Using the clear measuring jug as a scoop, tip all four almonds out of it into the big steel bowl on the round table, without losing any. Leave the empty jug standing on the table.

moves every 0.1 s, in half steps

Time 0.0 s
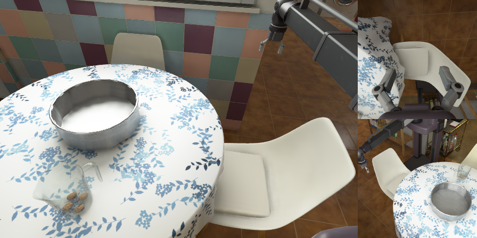C544 R603613474501600500599499484070e604564448

hold
R484500498500494502500
R459500492499486504500
R426500483501476506500
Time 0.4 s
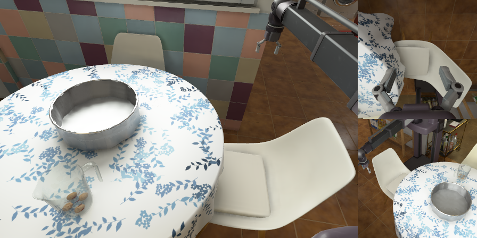C544 R596613472499600500600501491070e601564447

R399498473503468510500
R386498467502462512500
R384498465502460512500
R384498461502460512500
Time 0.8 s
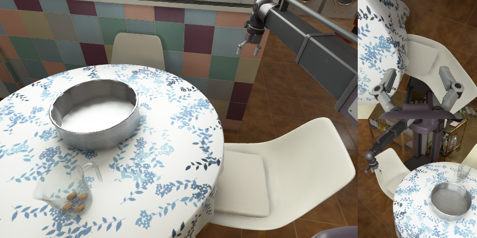C544 R572612465490600500598510520070e583564441

R385498457502460512500
R386496453502460512500
R388496449502460512500
R390496448502460514500
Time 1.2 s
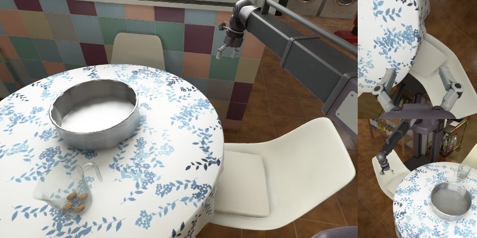C544 R547612455482598497586517548070e565564433

R391494444504460515500
R393494440504460515500
R394494436504460515500
R397494432504460515500
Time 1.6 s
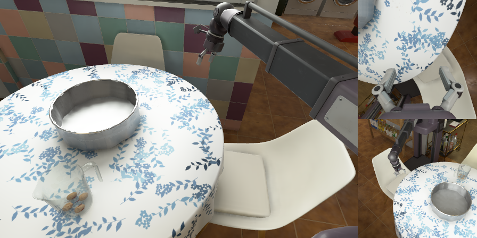C544 R523611442473596493565523572070e548564423

R401494431504460515500
R403492427504460515500
R404492423504460515500
R407492420506460517500
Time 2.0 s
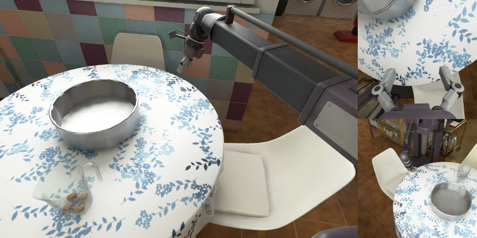C544 R501609425466593487537526589070e532564411

R411490418506460517500
R413490415506460517500
R416490413506462517500
R418490409506462517500
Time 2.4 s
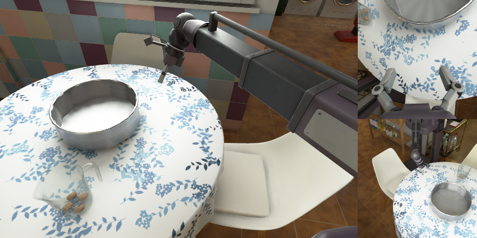C544 R482607407459589480506524597070e518564397

R422488408505460519500
R427488405505460519500
R429488403505462519500
R432486399505462521500
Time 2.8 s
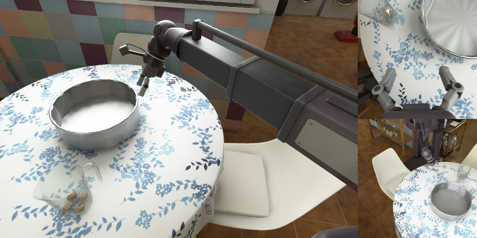C544 R465605385455584471474518595070e506564382

R434486397505462521500
R440486396505462521500
R443486393505462521500
R450486400503464521500
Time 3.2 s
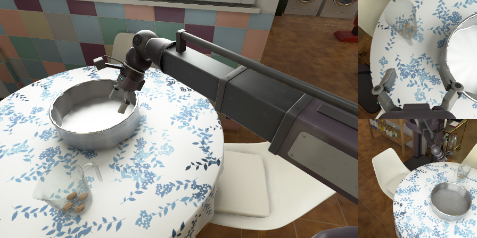C544 R452602362452579461446508583070e495564366

R460486413503470519500
R471490433502478514500
R483492453503484510500
R490496474501490506500
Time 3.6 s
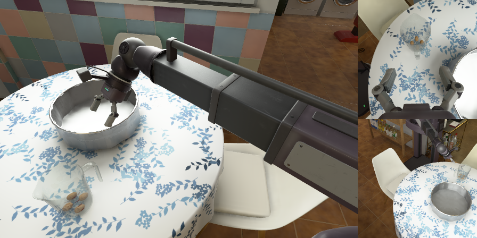C544 R446600349451575455433500574070e490564355

R497498492
R500498500
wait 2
R500502500
R500512500e500512500
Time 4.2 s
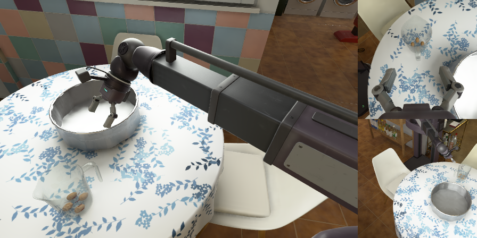C544 R446600348451574455432500573070e490564354

R500524500e500524500
R500536500e500536500
R500546500e498542500
R500556500e496544497
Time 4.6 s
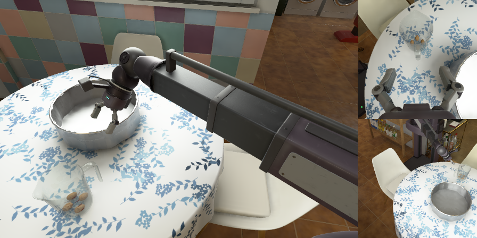C544 R446607348451575455432500573070e490571354

R500558500e496544497
R500552500e500544500
R500552502e500544500
R500550502e500544500
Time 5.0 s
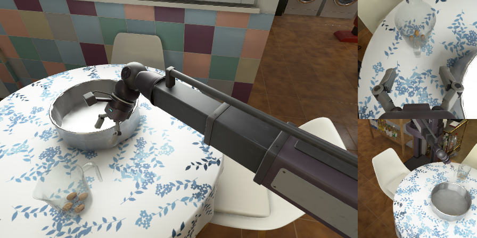C544 R446618348452576456432500573070e489581354

R500552500e500544500
R502552500e500544498
R502552500e500544498
R500552500e500544500
